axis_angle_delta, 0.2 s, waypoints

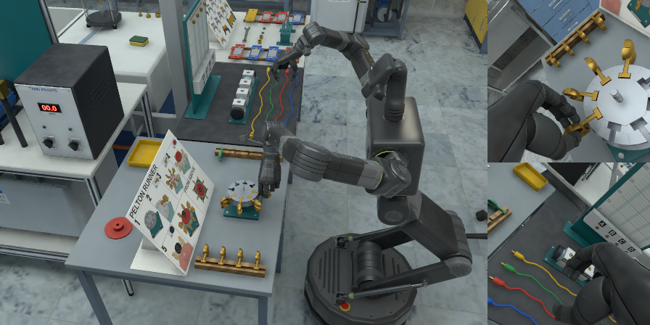R 438 -317 256, 0 0 -100, 100 0 0, 42, tips 15 18 124, 24 75 125, 6 75 125, -10 41 66, -21 39 60. L 451 196 92, -1 -5 -100, -1 -100 5, 9, tips 15 -32 124, 24 -55 126, 6 -56 126, -10 -43 56, -22 -41 51. Base. Camera 316 1291 1210, 14 -73 -66, -99 -17 -2

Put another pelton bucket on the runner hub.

right position: 0.0 0.0 0.0; rotation: -0.64 -0.76 -0.06 0.1; gripper: 4.2; thumb: 0.0 -0.1 0.0; index: 0.0 0.0 0.0; middle: 0.0 0.0 0.0; ring: 0.0 0.0 0.0; little: 0.0 0.0 -0.1
left position: 0.0 0.3 3.7; rotation: 0.03 0.03 -1.00 2.0; gripper: 1.8; thumb: 0.0 0.6 0.0; index: 0.0 -0.7 0.0; middle: 0.0 -0.7 0.0; ring: 0.0 0.1 0.1; little: 0.0 0.1 0.1
base: 0.0 0.0 0.0
